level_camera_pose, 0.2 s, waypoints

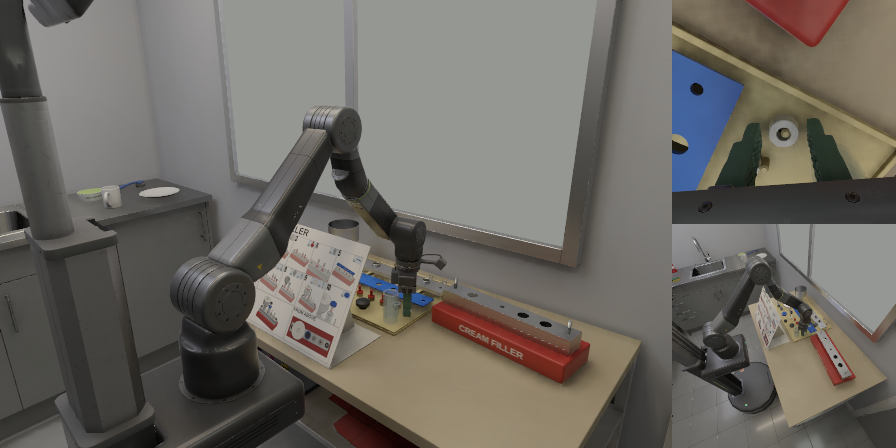R 184 637 1155, 0 100 0, -19 0 -98, 37. Base. Camera 665, -1 32 95, 100 2 0
R546659539500600500481500402037 B500500500

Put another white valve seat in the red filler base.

R546659539500600500481500402000
